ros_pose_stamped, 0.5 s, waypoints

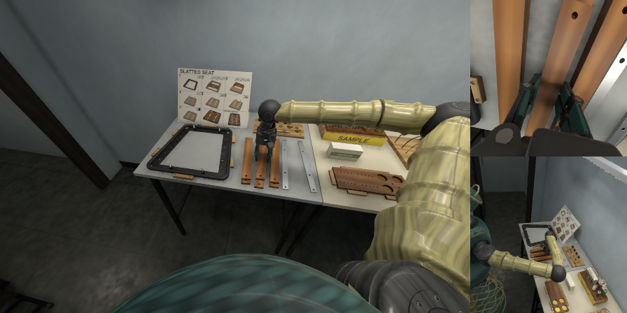R 625 -325 31, 0 0 -100, -49 -87 0, 38. Base. Head -18 45. Camera 128 -26 593, 67 -22 -71, -31 -95 0
pose: {position: {x: 0.6254, y: -0.3247, z: 0.0312}, orientation: {x: 0.967, y: -0.254, z: -0.001, w: 0.002}}
gripper: {position: 0.0383}
base: {forward: 0.0000, left: 0.0000, turn_left: 0.000}
head: {pan: -0.316, tilt: 0.785}

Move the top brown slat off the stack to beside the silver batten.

pose: {position: {x: 0.6203, y: -0.3369, z: 0.0672}, orientation: {x: 0.968, y: -0.252, z: -0.001, w: 0.001}}
gripper: {position: 0.0286}
head: {pan: -0.314, tilt: 0.785}
